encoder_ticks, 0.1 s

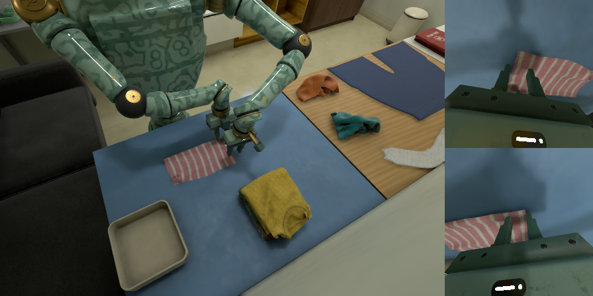R joints 60 -22 -106 71 78 -100 127, 293 176 22, 21 -2 -98, -9 99 -4, 29. L joints 64 46 -89 107 93 -85 -89, 391 187 51, -5 -12 -99, 9 -99 12, 34. Torso joints 382. Base. Camera 795 -32 746, -52 22 -83, 36 93 2
2729,1801,845,2860,2936,915,3498,29,2773,2576,1039,3262,3107,1086,1037,34,382,0,0,2048

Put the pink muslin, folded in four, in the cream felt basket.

2728,1799,845,2855,2935,917,3496,29,2773,2576,1040,3262,3107,1086,1037,34,382,0,0,2048
